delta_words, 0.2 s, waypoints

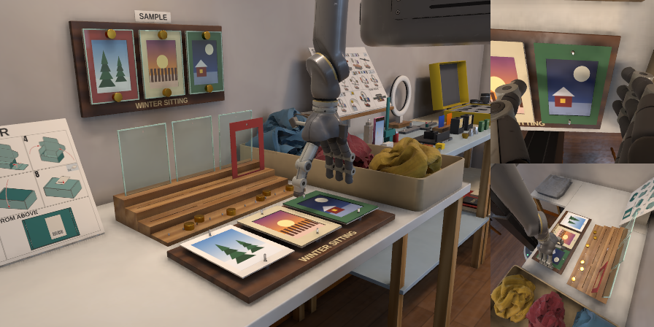R 182 310 1004, -4 100 4, 73 0 69, 145, tips 0 -85 176, 30 83 179, 0 83 178, -30 83 178. Camera 401, -1 25 97, 100 3 0

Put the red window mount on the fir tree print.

R left 16 up 19 away 21 tipaway 7 tipleft 6 close 3t500500501i500501500m500499500r500500499
